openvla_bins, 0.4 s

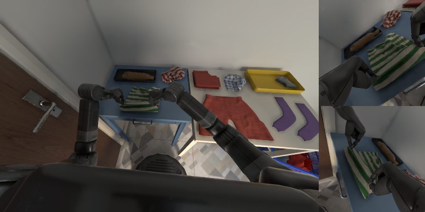R -39 -10 648, -16 61 78, -58 -70 43, 0, tips 11 43 122, 18 50 123, 6 45 63, -10 43 56, -22 41 51. L -229 -25 659, 13 60 79, -17 80 -58, 0, tips 15 -38 125, 17 -51 126, 6 -45 63, -10 -43 56, -22 -42 51. Base. Head 5 55. Camera 1373, 0 -54 -84

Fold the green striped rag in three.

129 123 141 113 130 132 0 128 128 128 128 128 128 128 128 128 128 128 128 128 128 128 129 123 141 116 126 129 0 128 128 128 128 128 128 128 128 128 128 128 128 128 128 128 128 128 128 128 128
